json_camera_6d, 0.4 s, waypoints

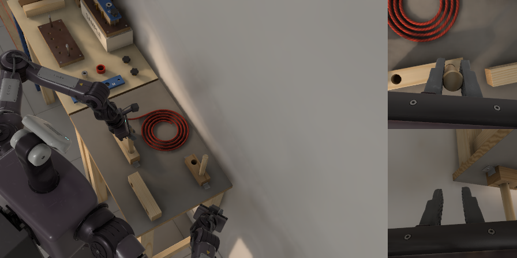R 84 305 1682, 27 -12 96, -88 -45 19, 26. L -239 21 1746, 34 41 85, 28 82 -50, 20. Base. Camera 1663, 10 -54 -84
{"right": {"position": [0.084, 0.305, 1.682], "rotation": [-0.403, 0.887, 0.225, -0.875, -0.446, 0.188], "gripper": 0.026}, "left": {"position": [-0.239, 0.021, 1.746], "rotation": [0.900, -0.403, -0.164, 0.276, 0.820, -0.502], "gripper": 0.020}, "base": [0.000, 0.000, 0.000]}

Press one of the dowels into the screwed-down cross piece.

{"right": {"position": [0.084, 0.305, 1.681], "rotation": [-0.403, 0.887, 0.225, -0.875, -0.446, 0.188], "gripper": 0.026}, "left": {"position": [-0.241, 0.032, 1.762], "rotation": [0.901, -0.402, -0.164, 0.275, 0.821, -0.501], "gripper": 0.000}, "base": [0.000, 0.000, 0.000]}
